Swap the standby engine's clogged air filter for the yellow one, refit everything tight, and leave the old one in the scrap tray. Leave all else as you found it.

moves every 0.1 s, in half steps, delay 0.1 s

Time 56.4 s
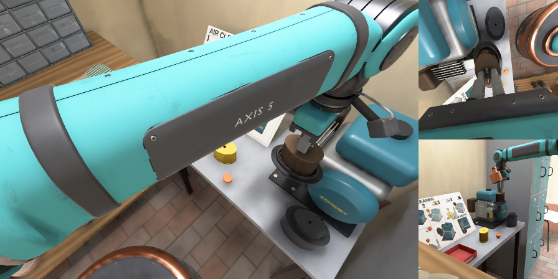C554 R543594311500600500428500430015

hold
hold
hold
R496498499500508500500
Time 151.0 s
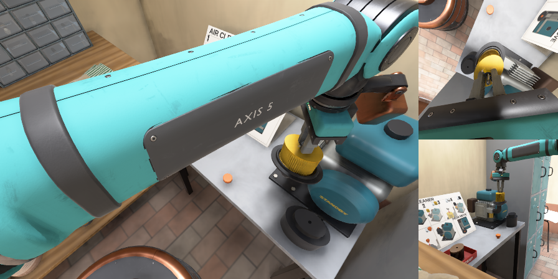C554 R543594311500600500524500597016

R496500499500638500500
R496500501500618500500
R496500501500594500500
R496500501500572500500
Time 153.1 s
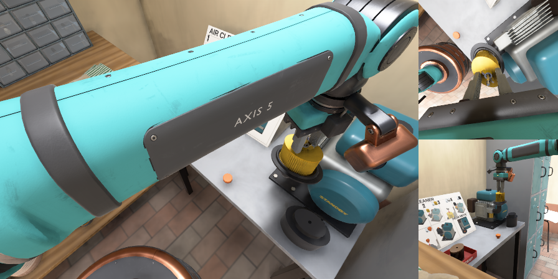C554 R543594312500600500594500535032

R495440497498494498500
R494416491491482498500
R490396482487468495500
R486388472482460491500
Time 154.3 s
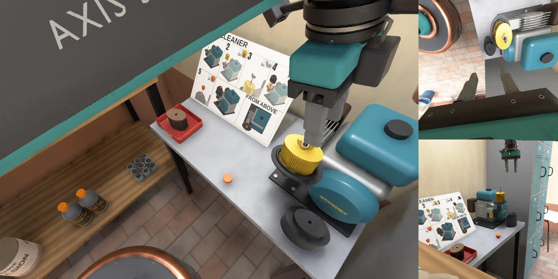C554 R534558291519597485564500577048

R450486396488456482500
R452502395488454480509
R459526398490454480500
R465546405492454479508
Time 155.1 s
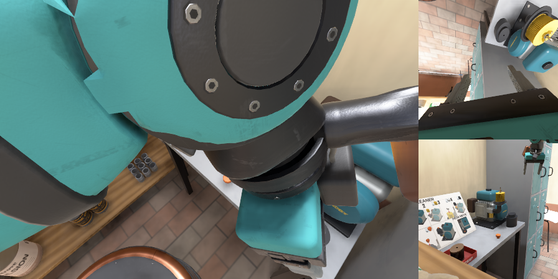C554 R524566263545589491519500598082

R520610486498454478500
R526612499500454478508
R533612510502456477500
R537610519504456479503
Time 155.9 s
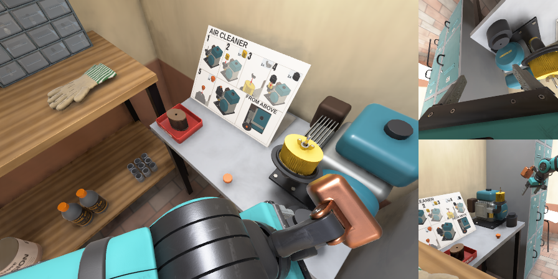C554 R533601265561577519470500595101

R546596544511456482500
R546590544511458482500
R544586544511460484500
R542582545511460484500
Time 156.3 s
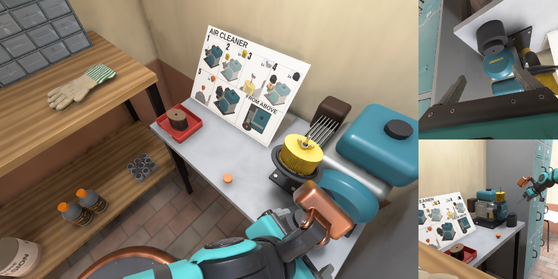C554 R540616272562569538448500585101

R539576543511464485500
R534564536509470486500
R528548527508478490500
R516528517505486493500
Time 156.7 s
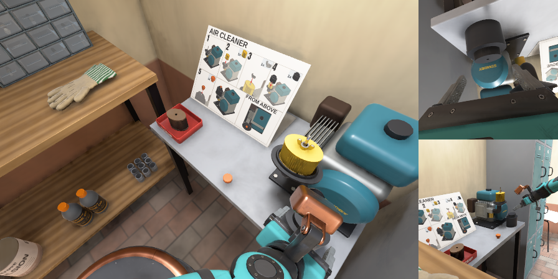C554 R546628279558562552433500574101

hold
R501502504502496498500
hold
hold
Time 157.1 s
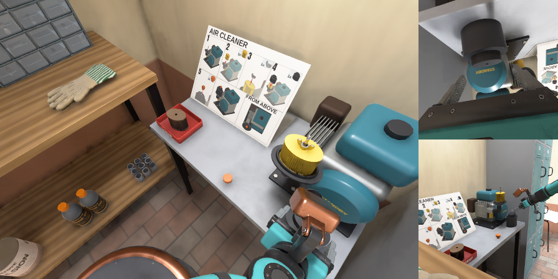C554 R547630281557560556430500571101

hold
R507512507
R515526513500500500495
R522538520
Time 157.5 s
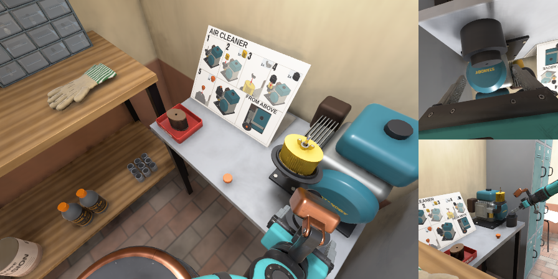C554 R548631281557560556430500571097

R525542523500500500496
R523540522
R520536518
R513524512
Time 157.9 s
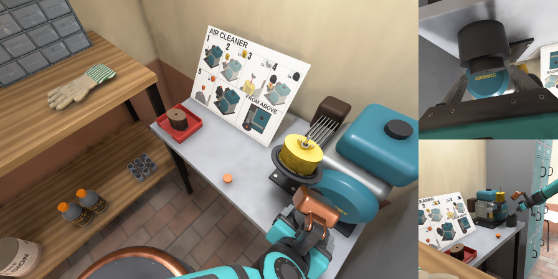C554 R552638285557560556430500571092

R506512507
hold
R498500500500500500474
hold
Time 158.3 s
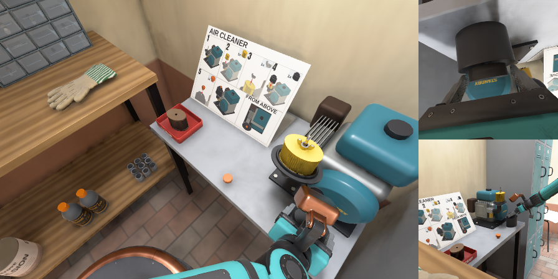C554 R553640286557560556430500571092

hold
hold
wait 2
R498478500
R496456499
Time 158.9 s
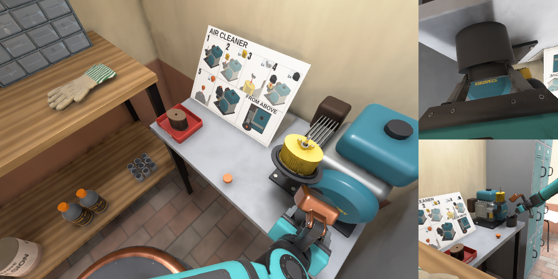C554 R553641286557560556430500571077

R484422493
R471394486
R455374478
R444364475
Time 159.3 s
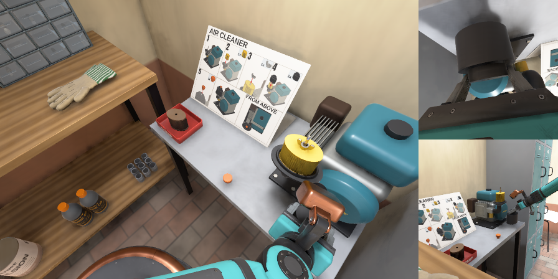C554 R551629285557560556429500571077

R438360476
R434360479
R438356486
R442356495
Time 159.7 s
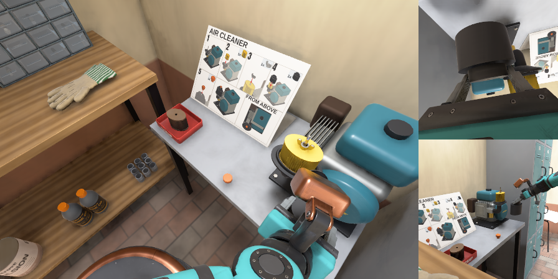C554 R542608281557560556430500571077

R451352508
R459352520
R472352534
R486356550
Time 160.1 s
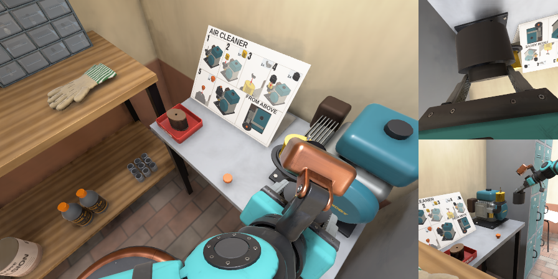C554 R534586283557561556430500571077

R501364567502500500500
R517374582
R534392597
R548412607
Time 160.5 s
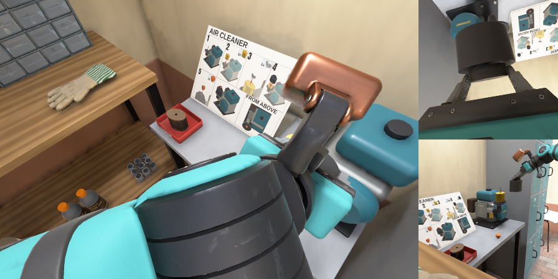C554 R534565293557561556430500571077

R554446607
R554480597
R541510571
R525526542
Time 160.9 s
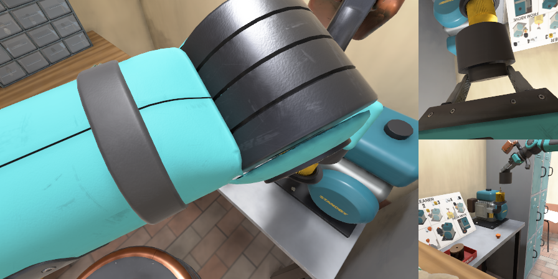C554 R542558309557561556430500571077

R510524518
hold
hold
hold
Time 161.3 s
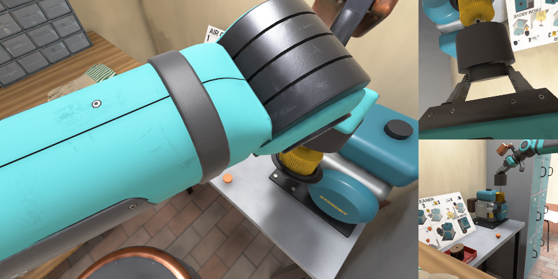C554 R545561313557560556430500571077

hold
hold
R498514498
R500532498500502500500
R500550498
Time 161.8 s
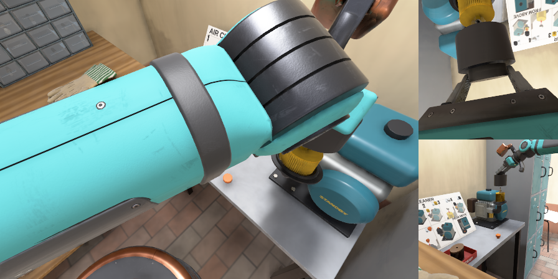C554 R545562313557560556430500571077

R500562498
R498568498
R498572498
R498572498
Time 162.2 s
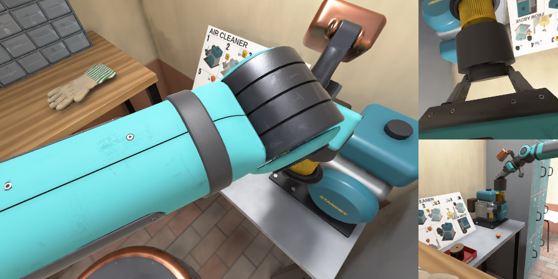C554 R545572313557560556430500572077

R498572498
R498566498
R498558498
R498546498
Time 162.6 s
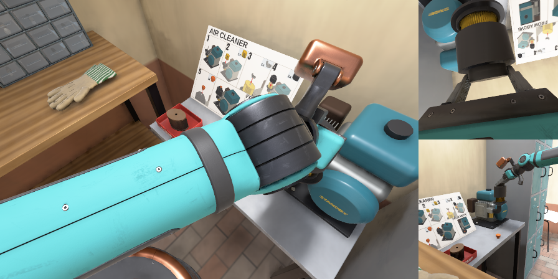C554 R545583313557560556430500572077

R498534498
R498526498
R498520498
R498514498
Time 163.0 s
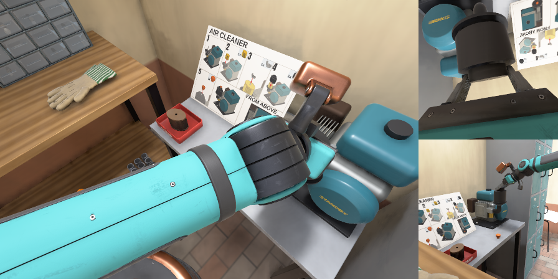C554 R545589313557560556430500572077

R498508498
hold
hold
R498498498500500500500
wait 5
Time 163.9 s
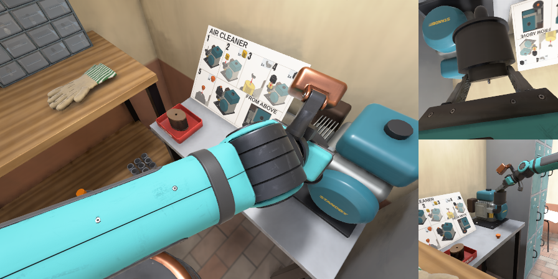C554 R545590313557560556430500572077

hold
hold
R498498498500500500517
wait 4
R495488495
R487474488
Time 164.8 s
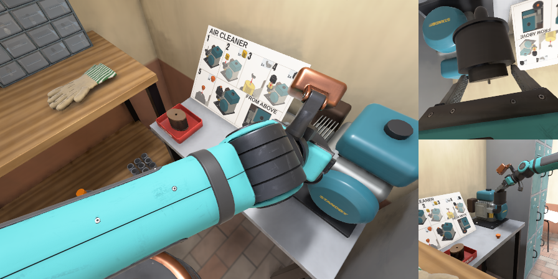C554 R545591313557560556430500572094

R473448477497500505500
R454422466490500512500
R435402462483500518500
R419388463478500523497
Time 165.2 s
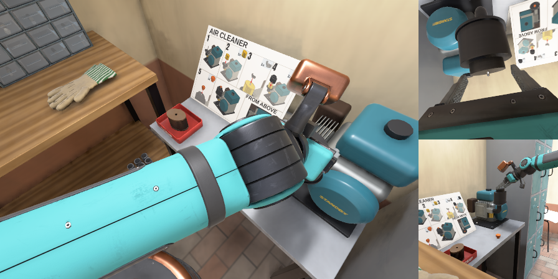C554 R541583310555563554430500572094

R406402480478500523497
R398430500478500523493
R397480527478500523500
R402532548478500523491
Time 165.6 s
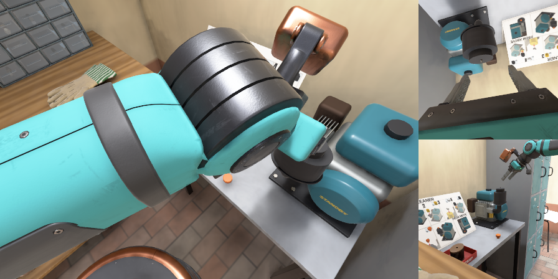C554 R527569307547575546430500572084

R414578560477500525500
R427612562477498525491
R442632555477498525500
R451642549477498525491
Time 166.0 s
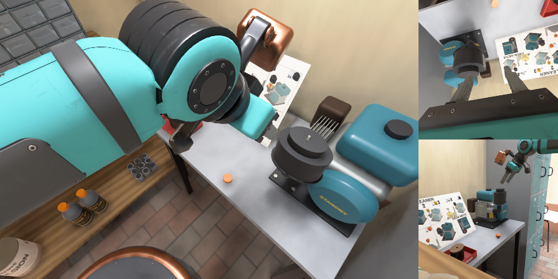C554 R514580315537585536430500572066

R459648539477498527500
R466652533477500527493
R471652528477500527500
R476654521477500525500
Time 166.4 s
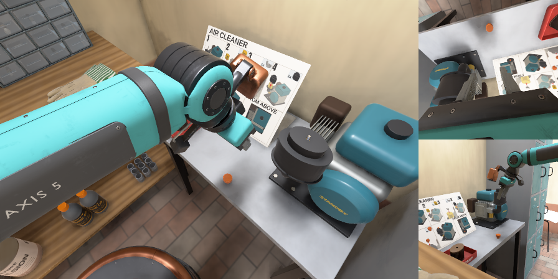C554 R508604322525594525430500571050

R479654517477498525500
R482656510477498525500
R485652505477500525500
R486646503477500525500
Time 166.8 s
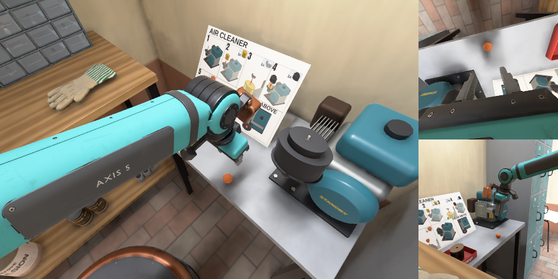C554 R505628325512598512429500571050

R490626500480500520500
R491598498485500515500
R493564497490500510500
R495534497
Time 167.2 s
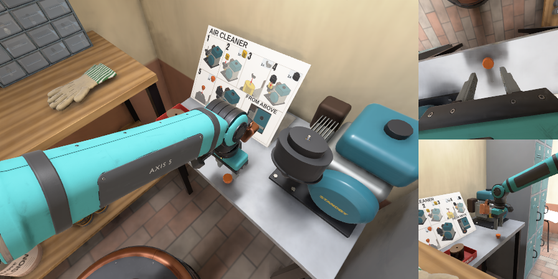C554 R503647325502600501430500571050

hold
hold
hold
hold
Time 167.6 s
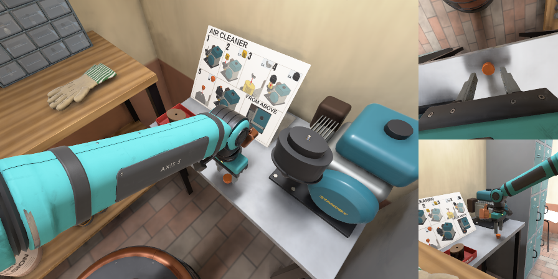C554 R503650325500600500430500571050

hold
hold
hold
R502498500
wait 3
R498498498
R498510498
R498524498502498500497
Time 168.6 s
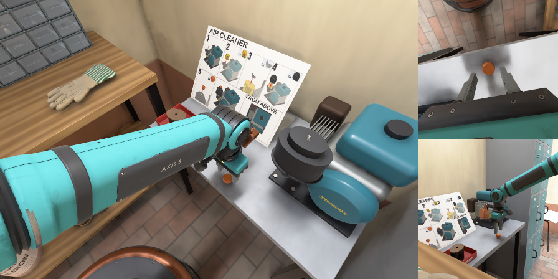C554 R503650325500600500430500571050

R498536498
R498542498500500500496
R498542498500500500500
R498536500
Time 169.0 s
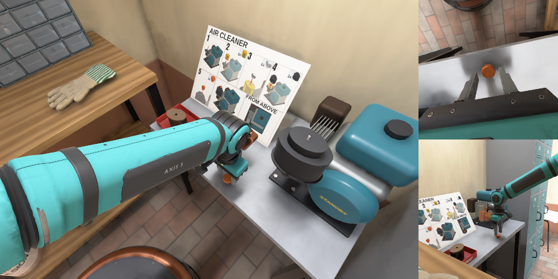C554 R503656325500600500429500571045

R498524500
hold
hold
R500500498500500500474
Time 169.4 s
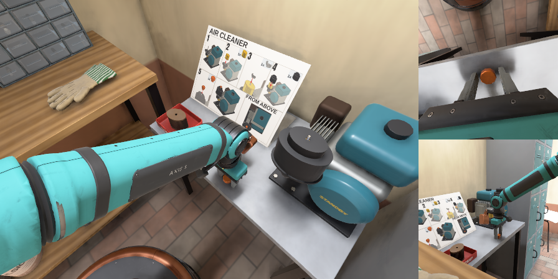C554 R503660325500600500429500570045

hold
R500498498
hold
hold
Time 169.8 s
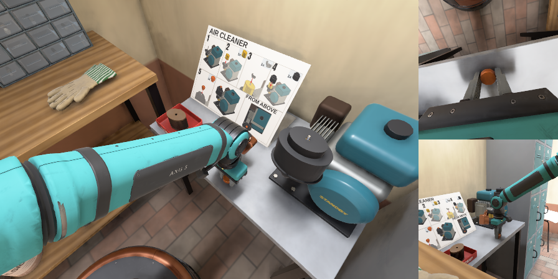C554 R503660325500600500429500570030

hold
R498480498
R498458498500496500500
R500424498500486500500
R502396500500474500500
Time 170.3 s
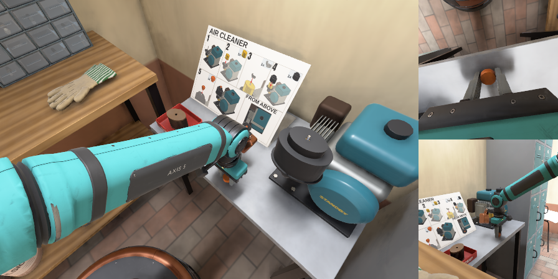C554 R503655325500600500428500569030

R506374499500464500500
R507360496500460500500
R513354493500456500500
R517352493500456500500
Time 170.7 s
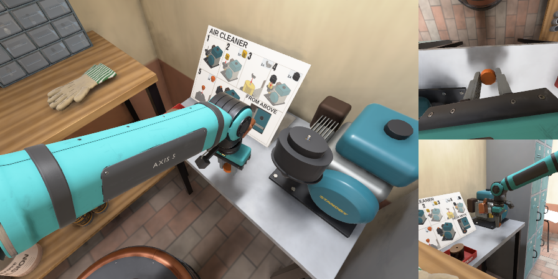C554 R504636324500600500415500553030

R522352489500454500500
R528354488500454500500
R536354485500454500500
R542356483498454500500
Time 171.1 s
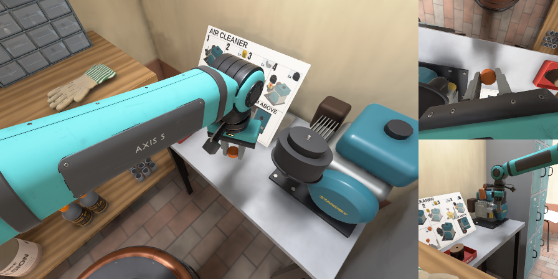C554 R508613323500600501405500531030

R551360480498456500500
R561366478498456500500
R572374473500456500500
R583382467500454500500
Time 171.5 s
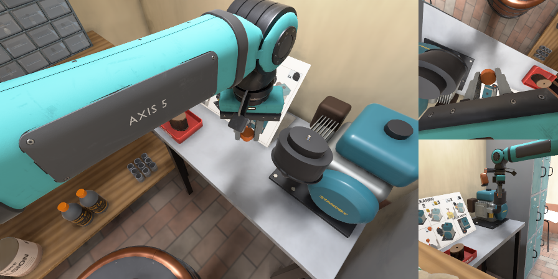C554 R517592320500600500400500507030

R596396462500454500500
R606414458498454500500
R610446459498458500500
R602480461498462500500
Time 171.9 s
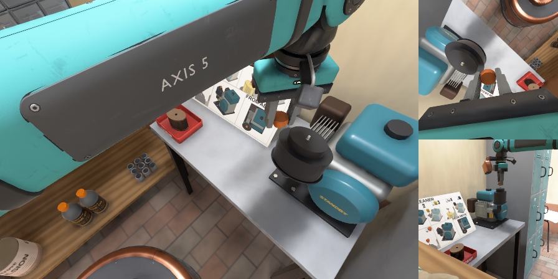C554 R533578315499600500402499482030

R578510470500472498500
R547528480500480498500
R522524489500488498500
R507516496
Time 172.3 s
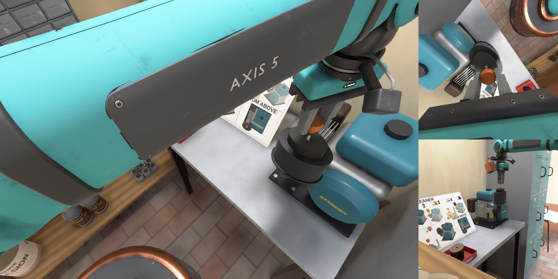C554 R543580311499600500405500469030

hold
hold
hold
hold
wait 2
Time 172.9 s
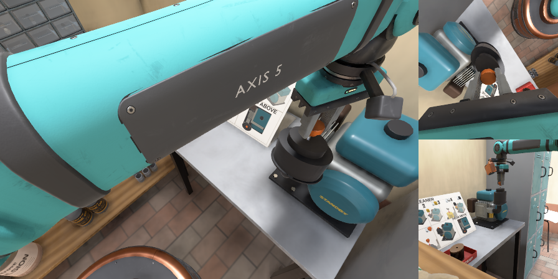C554 R543581311500600500405500468030

R496496499
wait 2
R496504501
R495510503
R495516503
R496518501
R498518498
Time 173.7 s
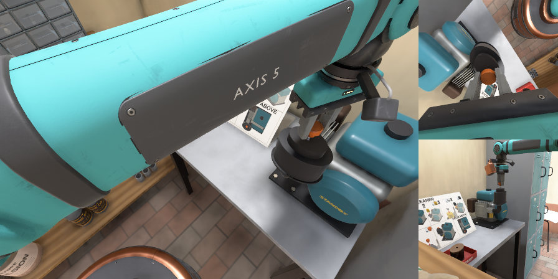C554 R543583312500600500405500468030

R498516498
R498512500
hold
hold
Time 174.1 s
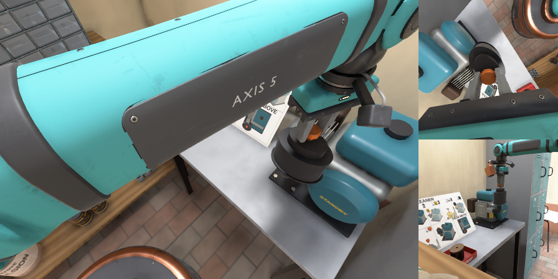C554 R543585312500600500405500468030

hold
R496500499500546500500
R496500499500592500500
R496500499500632500500
